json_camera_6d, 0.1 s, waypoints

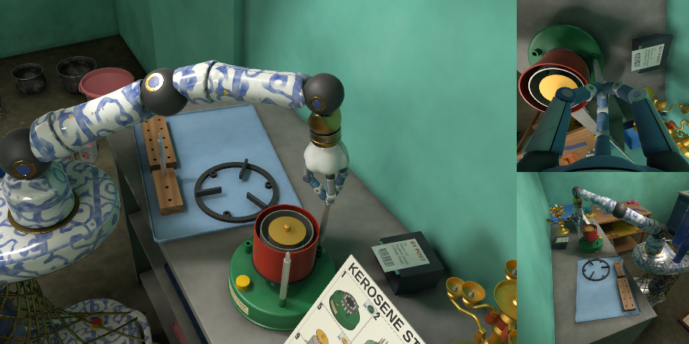R 147 49 1123, 12 75 65, 89 21 -40, 3, tips 0 -9 146, 8 5 146, -9 5 146. Base. Camera 1052, 4 -74 -68
{"arm": {"position": [0.147, 0.049, 1.123], "rotation": [0.439, -0.625, 0.646, 0.891, 0.207, -0.405], "gripper": 0.003, "thumb": [0.000, -0.009, 0.146], "index": [0.008, 0.005, 0.146], "middle": [-0.009, 0.005, 0.146]}, "base": [0.000, 0.000, 0.000]}

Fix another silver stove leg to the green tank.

{"arm": {"position": [0.146, 0.055, 1.128], "rotation": [0.439, -0.628, 0.642, 0.890, 0.209, -0.405], "gripper": 0.000, "thumb": [-0.001, 0.003, 0.139], "index": [-0.007, -0.003, 0.137], "middle": [0.006, -0.005, 0.136]}, "base": [0.000, 0.001, 0.000]}
